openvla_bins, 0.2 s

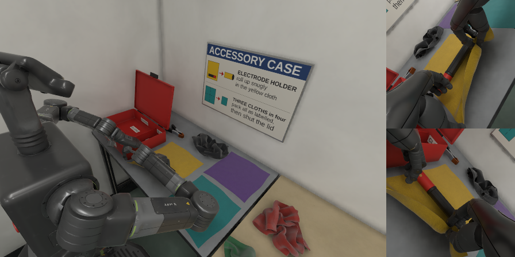R -175 213 931, -5 83 56, 43 -48 76, 0, tips 14 47 121, 22 53 125, 4 56 125, -13 51 122, -28 53 109. L -313 151 995, -6 83 55, -95 13 -29, 70, tips 15 -4 124, 21 -89 125, 3 -89 125, -13 -90 122, -27 -88 110. Base. Camera 1559, 5 -83 -55

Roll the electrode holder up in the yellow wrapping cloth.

128 127 128 128 128 128 0 128 128 128 128 128 128 128 128 128 128 128 128 128 128 128 127 127 126 128 128 128 186 128 128 128 128 128 128 128 128 128 128 128 128 128 128 128 128 128 128
